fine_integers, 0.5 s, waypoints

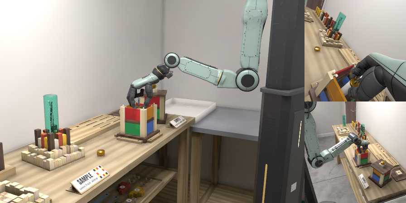R 420 341 123, 8 10 -99, 64 76 13, 21, tips 19 32 149, 31 72 150, 9 73 150, -14 50 70. Base. Camera -707 1273 467, 73 -65 -21, -67 -74 1
41984,34061,12258,10568,29061,1961,2127,1867,3245,14878,3146,7224,15044,852,7341,14986,-1366,4981,7023,0,0,0

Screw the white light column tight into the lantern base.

42089,33949,12342,15359,26494,1833,638,2049,4279,14672,3005,6556,14847,789,6804,14792,-1366,5057,6817,0,-1,-1
